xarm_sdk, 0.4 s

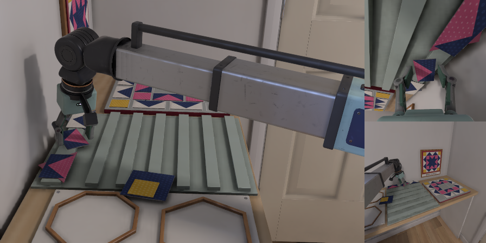R 887 205 35, 25 -6 -97, 32 95 2, 58. Base. Camera 141 730 510, 57 -70 -44, -76 -65 4
arm.set_servo_cartesian([886.8, 204.9, 35.1, 178.7, 14.7, 161.3])
arm.set_gripper_position(516)
base.move(0.0, 0.0, 0.0)

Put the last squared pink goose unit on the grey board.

arm.set_servo_cartesian([886.8, 204.9, 29.1, 178.5, 14.7, 161.2])
